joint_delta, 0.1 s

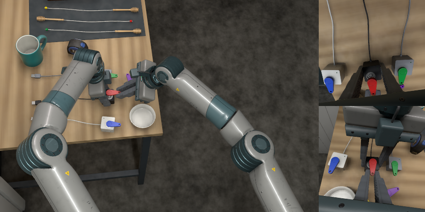R joints 87 -18 -75 35 -86 66 -42, 727 313 54, 7 57 -82, 100 -1 8, 13. L joints -66 142 44 69 130 -66 -68, 726 365 20, 2 -18 -98, 99 12 0, 44. Torso joints 597. Camera 80 270 1430, 40 -6 -91, 2 -100 7

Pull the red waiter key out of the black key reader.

R510498504497504509502487 L499500501498501499499490
